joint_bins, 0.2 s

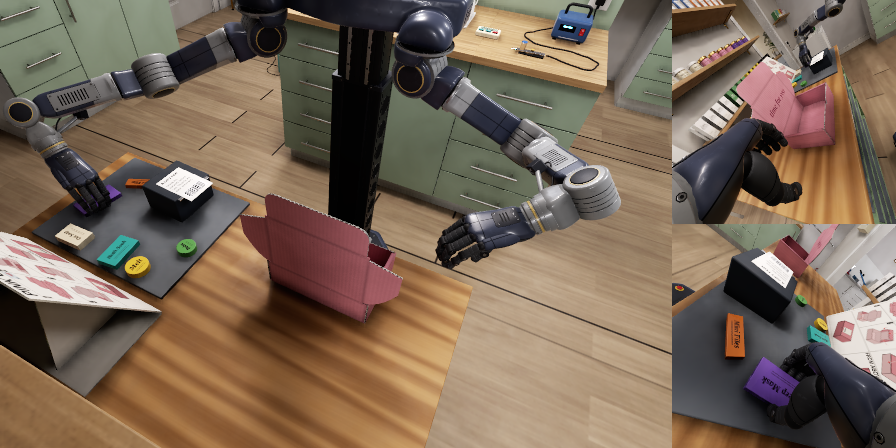R joints 43 75 -50 16 83 -99 -109, 551 -443 884, 0 0 -100, 17 99 0, 50, tips 15 14 124, 21 79 126, 4 79 125, -13 80 121, -28 90 109. L joints 84 72 -61 71 114 -97 -71, 426 432 1023, 13 -23 -96, -46 85 -26, 58, tips 15 -10 125, 21 -83 125, 4 -84 125, -13 -84 121, -28 -86 109. Torso joints 567. Base. Camera 968 405 1609, -63 -27 -73, -43 90 4

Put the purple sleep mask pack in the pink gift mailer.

130 128 128 132 128 126 131 91 128 134 126 128 123 127 128 125 128 128 127 128 128 127 128 128 128 128 128 128 128 128 153 128 128 128 128 128 128 128 128 128 128 128 128 128 128 128 128 128 128 128
